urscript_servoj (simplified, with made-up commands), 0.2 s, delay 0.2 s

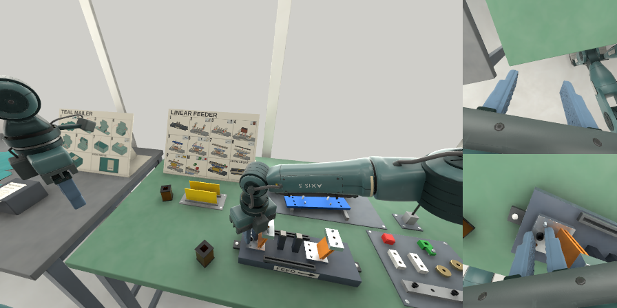R joints 94 8 -108 90 -86 73 44, 427 23 54, 0 -1 -100, 59 -81 0, 14. L joints 120 89 -98 118 100 -108 5, 327 413 235, 1 0 -100, -43 -90 0, 58. Torso joints 380. Base. Head 11 31. Camera 117 18 511, 84 17 -52, 20 -98 0
right: servoj([1.6401, 0.1430, -1.8855, 1.5653, -1.4963, 1.2734, 0.7663])
right: rq_move(221)
left: servoj([2.0881, 1.5597, -1.7164, 2.0599, 1.7522, -1.8910, 0.0861])
left: rq_move(121)
set_torso([0.380])
set_base([0.000, 0.000, 0.0000])
set_head([0.1984, 0.5447])

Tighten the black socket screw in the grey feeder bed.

right: rq_move(254)
